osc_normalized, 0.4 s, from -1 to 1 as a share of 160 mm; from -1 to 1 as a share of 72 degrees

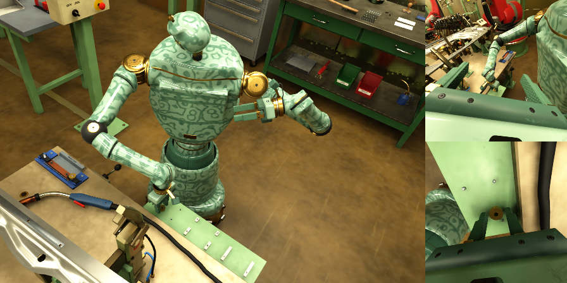R 477 -72 683, 1 -1 -100, 86 -50 1, 38. L 363 166 1129, 10 -95 -29, -91 3 -41, 110. Base. Camera 1219 66 1824, -71 3 -70, -7 99 11

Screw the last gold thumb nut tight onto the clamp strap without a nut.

[-0.003, -0.003, -0.008, 0.000, 0.000, 0.000, 0.30, 0.000, 0.000, 0.000, 0.000, 0.000, 0.000, -1.00, 0.000, 0.000, 0.000]
